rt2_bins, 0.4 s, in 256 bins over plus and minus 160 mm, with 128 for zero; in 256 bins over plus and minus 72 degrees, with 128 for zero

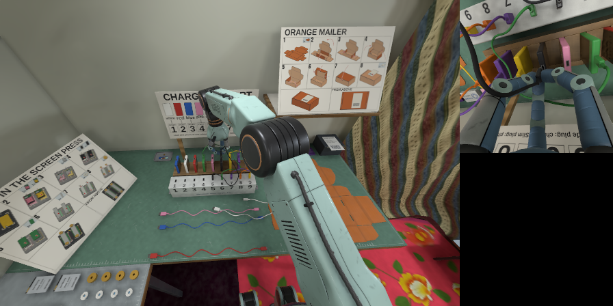R 588 175 174, -6 -12 -99, 74 66 -12, 1, tips 0 -5 147, 13 7 145, -3 5 147. Base. Camera 55 201 695, 70 -8 -71, -12 -99 0

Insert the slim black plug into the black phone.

0 132 128 127 128 128 128 255 128 128 128 128 128 128 128 128 128 128 128 128
